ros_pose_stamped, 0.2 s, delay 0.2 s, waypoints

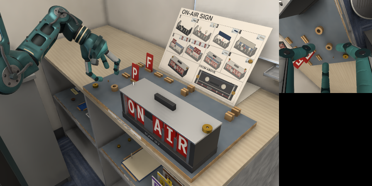R 342 149 146, 31 12 -94, -74 65 -16, 56, tips 0 -36 152, 31 18 153, -31 18 152. Base. Camera 220 -598 555, 25 78 -57, 94 -34 -6
pose: {position: {x: 0.3417, y: 0.1486, z: 0.1456}, orientation: {x: -0.416, y: 0.894, z: -0.012, w: 0.169}}
gripper: {position: 0.0556}
thumb: {thumb_x: 0.0000, thumb_y: -0.0359, thumb_z: 0.1523}
index: {index_x: 0.0313, index_y: 0.0181, index_z: 0.1526}
middle: {middle_x: -0.0313, middle_y: 0.0181, middle_z: 0.1520}
base: {forward: 0.0000, left: 0.0000, turn_left: 0.000}

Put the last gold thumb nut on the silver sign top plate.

pose: {position: {x: 0.3113, y: 0.2352, z: 0.1076}, orientation: {x: -0.510, y: 0.858, z: 0.019, w: 0.054}}
gripper: {position: 0.0557}
thumb: {thumb_x: 0.0000, thumb_y: -0.0366, thumb_z: 0.1521}
index: {index_x: 0.0318, index_y: 0.0182, index_z: 0.1526}
middle: {middle_x: -0.0318, middle_y: 0.0179, middle_z: 0.1521}
base: {forward: -0.0004, left: 0.0000, turn_left: 0.000}
